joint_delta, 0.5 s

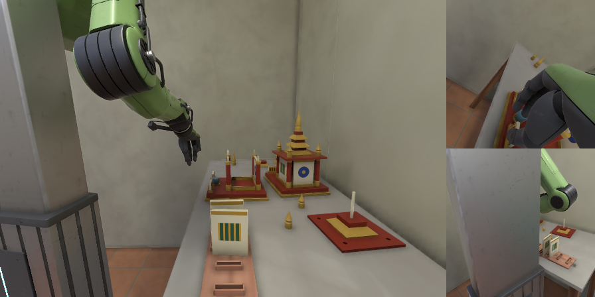R joints -41 17 123 -37 12, 279 -223 172, 14 -6 -99, 99 5 14, 25, tips 15 27 124, 24 67 125, 6 67 126, -10 40 66. Torso joints 927. Base. Camera -414 -484 354, 96 19 -19, 19 -98 -3

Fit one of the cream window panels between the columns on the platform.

R503498499497498500t500500500i500500500m500500500r500500500 B400506424
